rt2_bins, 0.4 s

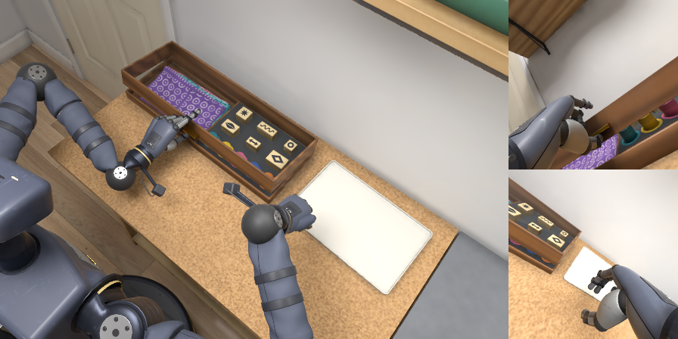R 442 -337 143, 0 0 -100, 98 -18 0, 37, tips 15 20 125, 24 73 125, 6 73 126, -10 40 66, -21 39 59. L 544 36 91, 83 -8 -56, -55 5 -83, 29, tips 15 -31 125, 21 -106 124, 6 -44 75, -10 -40 66, -21 -39 59. Base. Camera 55 -492 1081, 43 27 -86, 57 -82 2

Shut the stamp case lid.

0 128 128 128 128 128 128 155 128 128 128 128 128 128 128 128 128 128 128 128 128 128 128 128 129 123 128 128 128 183 128 128 128 128 128 128 128 128 128 128 128 128 128 128 128 128 128 128
